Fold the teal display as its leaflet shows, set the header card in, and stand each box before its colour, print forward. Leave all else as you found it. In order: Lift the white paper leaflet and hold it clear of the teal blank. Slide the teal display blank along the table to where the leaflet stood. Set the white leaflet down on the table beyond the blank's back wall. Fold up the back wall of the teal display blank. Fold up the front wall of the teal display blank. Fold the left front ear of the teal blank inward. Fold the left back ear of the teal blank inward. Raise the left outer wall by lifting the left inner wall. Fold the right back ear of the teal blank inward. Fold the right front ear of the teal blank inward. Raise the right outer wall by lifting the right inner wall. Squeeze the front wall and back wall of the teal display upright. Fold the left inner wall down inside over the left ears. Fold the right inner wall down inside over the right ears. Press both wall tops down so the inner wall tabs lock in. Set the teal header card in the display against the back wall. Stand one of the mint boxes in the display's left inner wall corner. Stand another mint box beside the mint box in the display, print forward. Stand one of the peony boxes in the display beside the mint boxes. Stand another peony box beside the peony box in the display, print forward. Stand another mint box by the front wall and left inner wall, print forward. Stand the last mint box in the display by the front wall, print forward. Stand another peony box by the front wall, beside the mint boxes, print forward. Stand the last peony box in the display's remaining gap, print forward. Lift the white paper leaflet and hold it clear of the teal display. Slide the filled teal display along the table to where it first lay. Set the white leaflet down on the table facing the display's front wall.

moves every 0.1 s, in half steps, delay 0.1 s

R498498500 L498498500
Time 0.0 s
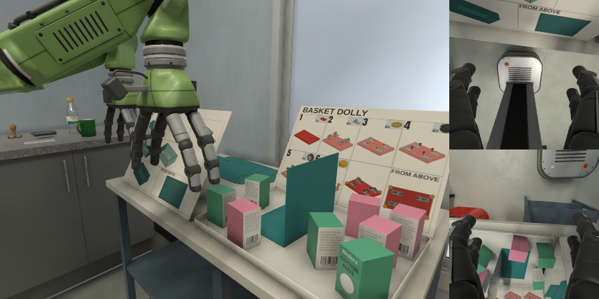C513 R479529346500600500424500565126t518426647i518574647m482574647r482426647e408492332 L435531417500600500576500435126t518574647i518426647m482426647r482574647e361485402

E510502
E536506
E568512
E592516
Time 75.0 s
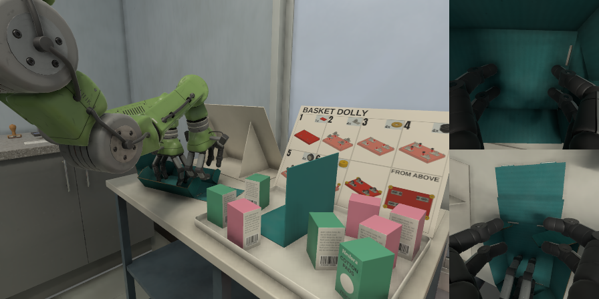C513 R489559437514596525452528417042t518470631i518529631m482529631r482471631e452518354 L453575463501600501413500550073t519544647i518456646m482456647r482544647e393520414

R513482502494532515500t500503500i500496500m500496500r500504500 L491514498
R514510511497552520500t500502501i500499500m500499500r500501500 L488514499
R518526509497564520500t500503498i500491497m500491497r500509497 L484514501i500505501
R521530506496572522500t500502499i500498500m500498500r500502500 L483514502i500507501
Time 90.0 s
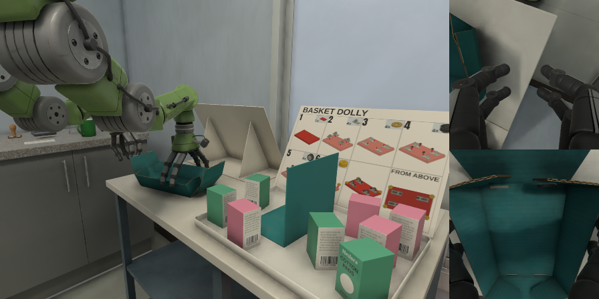C513 R468569453500600501451501413126t518410636i518594634m482594634r482407635e451507376 L409559487523596487416527548042t519530647i518472647m482472646r482528647e377513421

R503496500t500499497i500492504m500493504r500507504 L530500480502500501500
R503494500499500502500t500507503i500481509m500482509r500518509 L530500480
R501494498r500516507 L530500480
R501496498t500509506i500486506m500486506r500515506 L530498480
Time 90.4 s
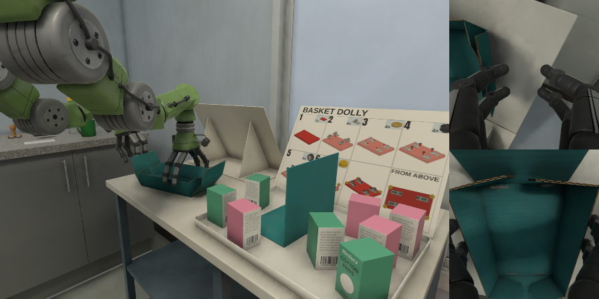C513 R468568453500600501451500413126t518415638i518581641m482582641r482417640e451506377 L416560483523597488416526548042t519529647i518471647m482471646r482529647e379515418

R500498497t500507504i500490504m500490504r500512505 L529496482
Rt500516508i500482508m500482508r500519509 L517496488
Rt500516508i500482508m500482508r500519508
Rt500513506i500483506m500483506r500518507
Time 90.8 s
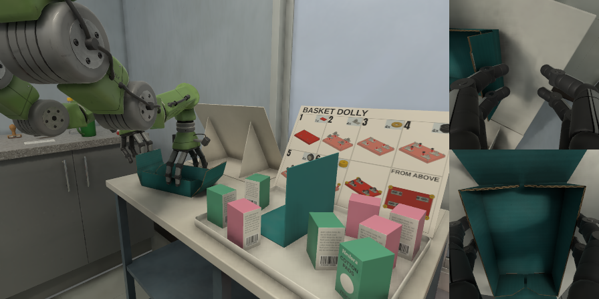C513 R468567453500600501451501413126t518427646i518572646m482572646r482427646e451506378 L420559481523597488416526548042t519529647i518471647m482471646r482529647e379515417

Ri500483505m500483505r500518506
R500498497
Ri500483505
hold
R500500497
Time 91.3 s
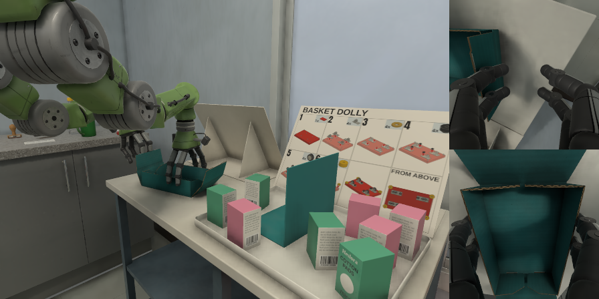C513 R468567453500600501451501413126t518427646i518572647m482572647r482427647e451506377 L420560481523597487416526548042t519529647i518471647m482471646r482529647e379515417

hold
hold
R500502497 L514496491
R500506497 L533494480498500499500
L542492474500500500500
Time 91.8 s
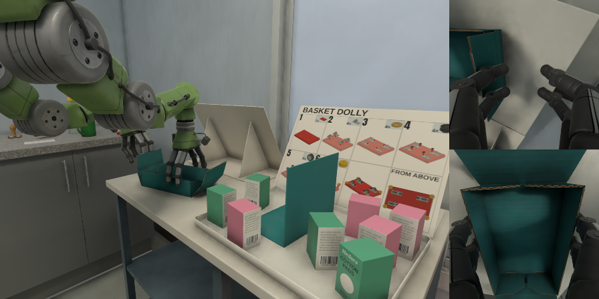C513 R468567453500600501451501413126t518427646i518572647m482572647r482428647e451506377 L423559479523596487416526548042t519529647i518471647m482471646r482529647e380515417

R500506497497500500500 L542492474504500505500
L548498473508500513500
L553508470510500520500
L549524472513500522500m500499500
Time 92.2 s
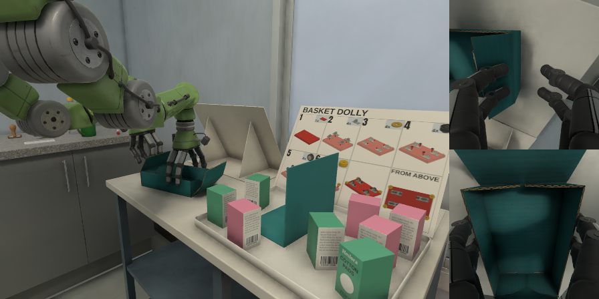C513 R468567453500600500451501413126t518427646i518572647m482572647r482428647e451505378 L433559473514599492414516549041t519529647i518473646m482473646r482529647e384516415

L537538478513500522500
R500506497499500502500 L516542489510500517500m500497501
L497538500507500510500i500497501m500499501
L490526503
